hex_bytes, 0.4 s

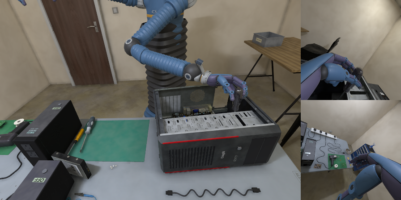R -559 -28 948, 0 100 0, -76 0 -65, 116, tips 15 -27 139, 23 111 142, 6 111 142, -11 112 137. L 305 360 529, 16 23 -96, -99 8 -14, 29, tips 14 -19 145, 24 -63 142, 6 -62 141, -10 -36 58. Camera 598, -5 55 83, 100 9 0

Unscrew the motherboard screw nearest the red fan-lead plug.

7FF7FA7FC8008008020008008008008008008008008008008008008007E08E17F98547FC7BFE238077E67F68008008008018017F3800800800
